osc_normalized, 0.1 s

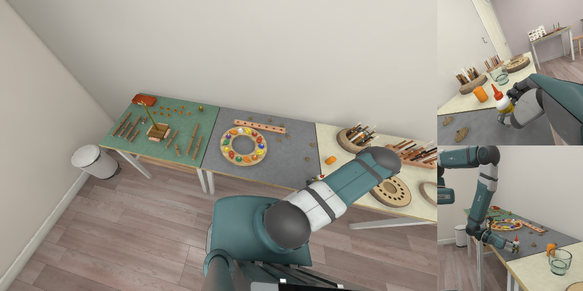R 342 -370 41, 87 -27 -42, -30 -95 0, 26, tips 15 24 125, 24 65 126, 6 65 126. Base. Camera 9 178 873, 53 4 -85, 7 -100 0

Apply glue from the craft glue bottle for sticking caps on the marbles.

[0.000, 0.000, 0.000, 0.000, 0.000, 0.000, 0.41, 0.000, -0.018, 0.001, 0.001, 0.013, 0.000, 0.000, 0.013, 0.000, 0.000, 0.000, 0.000]
